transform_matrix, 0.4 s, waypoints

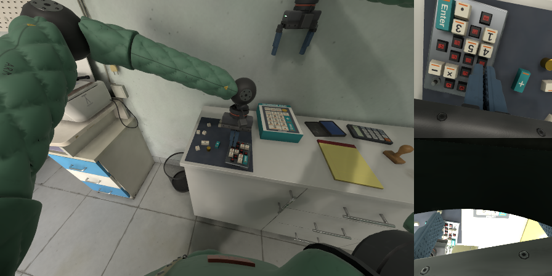R 741 -406 325, 0 0 -100, 0 -100 0, 110. L 522 -162 48, -20 8 -98, 37 93 0, 3. Camera 140 -12 466, 71 -8 -70, -11 -99 0
right matrix: 1.000 0.000 -0.002 0.741 0.000 -1.000 0.001 -0.406 -0.002 -0.001 -1.000 0.325; gripper: 0.110
left matrix: -0.909 0.368 -0.198 0.522 0.359 0.930 0.077 -0.162 0.213 -0.001 -0.977 0.048; gripper: 0.003

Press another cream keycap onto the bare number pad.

right matrix: 1.000 0.000 -0.001 0.741 0.000 -1.000 0.001 -0.406 -0.001 -0.001 -1.000 0.326
left matrix: -0.910 0.367 -0.192 0.555 0.358 0.930 0.081 -0.157 0.209 0.005 -0.978 0.063; gripper: 0.021
